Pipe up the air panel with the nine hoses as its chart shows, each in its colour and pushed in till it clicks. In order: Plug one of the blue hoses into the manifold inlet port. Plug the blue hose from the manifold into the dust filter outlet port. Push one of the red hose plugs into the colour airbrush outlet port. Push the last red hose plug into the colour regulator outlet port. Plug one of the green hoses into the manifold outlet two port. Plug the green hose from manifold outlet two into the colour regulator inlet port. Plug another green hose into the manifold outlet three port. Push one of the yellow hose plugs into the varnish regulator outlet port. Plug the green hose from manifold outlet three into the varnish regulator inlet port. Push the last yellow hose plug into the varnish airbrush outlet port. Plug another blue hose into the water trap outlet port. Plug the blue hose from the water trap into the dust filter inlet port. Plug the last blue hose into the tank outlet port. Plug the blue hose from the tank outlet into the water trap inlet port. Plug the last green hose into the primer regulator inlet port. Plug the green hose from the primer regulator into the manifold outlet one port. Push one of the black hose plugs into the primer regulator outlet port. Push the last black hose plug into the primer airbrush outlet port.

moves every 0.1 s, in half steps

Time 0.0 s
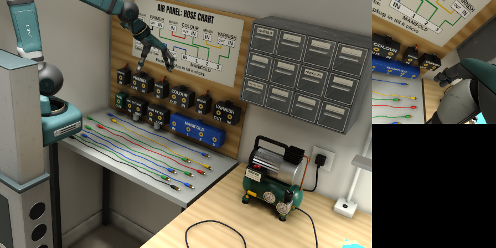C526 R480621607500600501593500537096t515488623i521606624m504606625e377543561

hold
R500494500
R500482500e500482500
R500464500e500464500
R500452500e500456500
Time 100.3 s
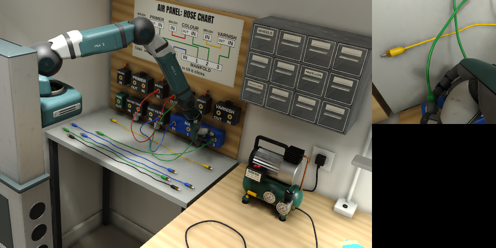C526 R547707633589545505455585529003t518534606i518558608m507545564e466587603

R504500501498496501500t502518490i504484489m500500501
R506500500496494501500t503523486i505479485m500500501
R506500500m500500499
R506500501
R506498501500500500500
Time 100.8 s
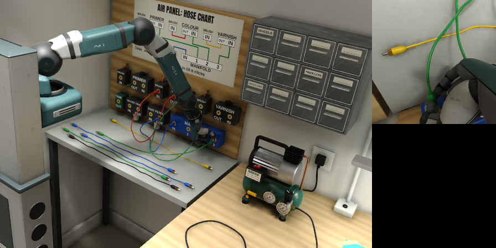C526 R547708633589546506454585526002t519534607i518558608m507545563e467588603

R509498504498498501500
R515498512495496505500
R520496520494494509500
R523496522492494508500
R525494523494494507500
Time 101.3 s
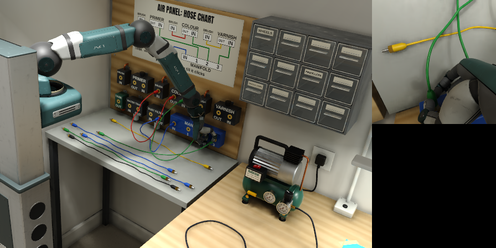C526 R549708635585552508448583520001t523536606i518558608m507545563e467591604

hold
hold
R515494514
hold
R515494514500498498500
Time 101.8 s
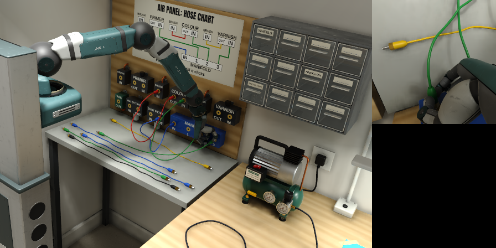C526 R550708636584554508446582518000t525537605i518558608m507545563e467592604

R517492515
R518490517
hold
hold
hold
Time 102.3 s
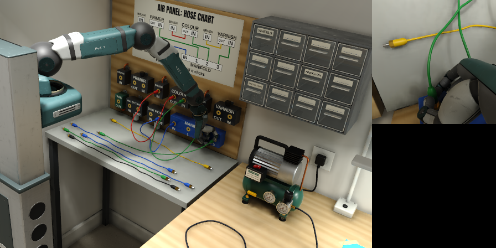C526 R550708637584554508446582517000t525538605i518558608m507545563e467592604

hold
hold
R505496505
R498500500t498514492i504483490
R499500498t499505497i501494497
Rt500499500i500501500
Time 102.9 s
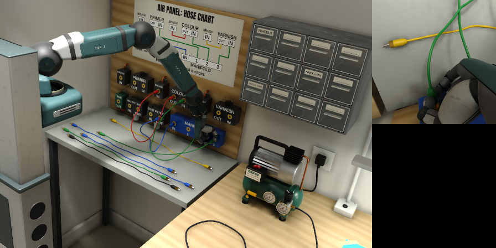C526 R550708637584553509446583517000t524537605i518558608m507545563e467591604

Rt501497501i500503500
Rt501496501i500505499
Rt500496501
R500502498t499498500i499503500m500500501
Rt498499499m500499503
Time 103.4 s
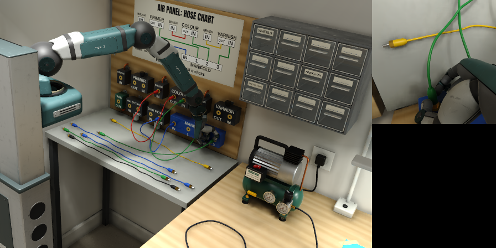C526 R550708637584553509446583517007t525532606i518564607m507545563e467591604

R500500500t496499499m500499506
Rt495498500m500499507
Rt495498501m500500506
Rm500500505
hold
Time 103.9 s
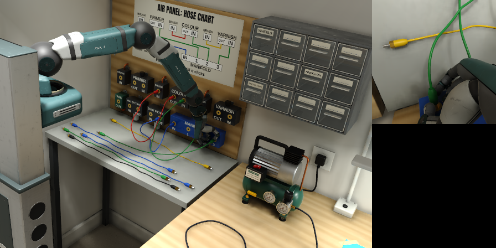C526 R550708637584553509446583517009t519530606i517564608m507543572e467591604

R496498499t499498500i500501499m500500503
R479486495i500501500m499501502
R463474484i500501500
R468468455502510499500
R481474429506522500500
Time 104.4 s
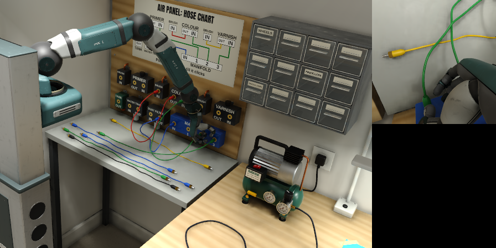C526 R544703632585553507447583520012t518528606i518566608m506544575e465582602

R489488431513534499500
R489500448519544499500m500500499
R487508462523548498500
R488510468526546496500
R489510470526546496500
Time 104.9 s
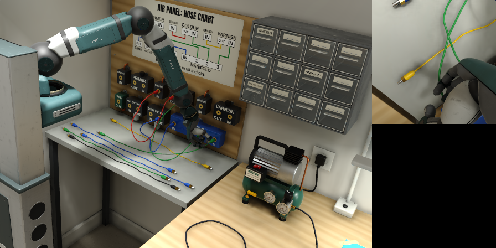C526 R541703618584552485461578549012t518528606i518566608m506544574e465577597

R490510473527546499500
R493510478527546499500
R494510482530544497500
R496510484530544497500
R501508488530542497500
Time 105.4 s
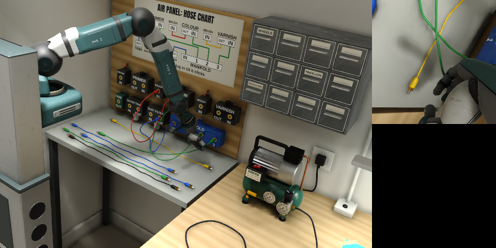C526 R538706611574557465491560579012t518528606i518566608m506544574e467578594

R504510491532542498500
R506510493533542498500
R509510498533540498500
R510508502536538497500
R512508503536538497500
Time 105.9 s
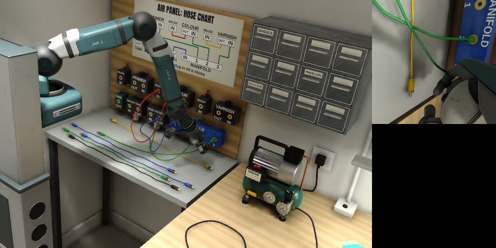C526 R540709609560569458526533591012t518528606i518566608m506544574e468581593

R514510503537538499500
R514516503537536499500
R512524503533532498500
R506538501523520498500
R504544501511510499500
